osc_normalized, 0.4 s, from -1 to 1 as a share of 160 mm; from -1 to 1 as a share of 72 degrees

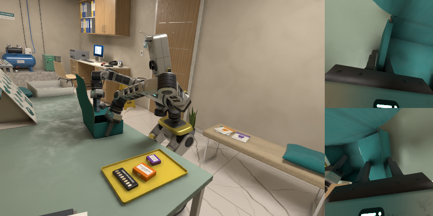R 455 -93 80, 13 33 -93, 4 -94 -33, 50. L 465 124 24, 40 6 -92, 1 -100 -6, 17. Base. Camera 748 975 476, -57 -76 -31, -82 57 10

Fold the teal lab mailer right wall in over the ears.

[0.036, -0.053, -0.223, -0.223, -0.177, -0.055, 0.09, 0.000, 0.000, 0.000, 0.000, 0.000, 0.000, 0.69, 0.000, 0.000, 0.000]
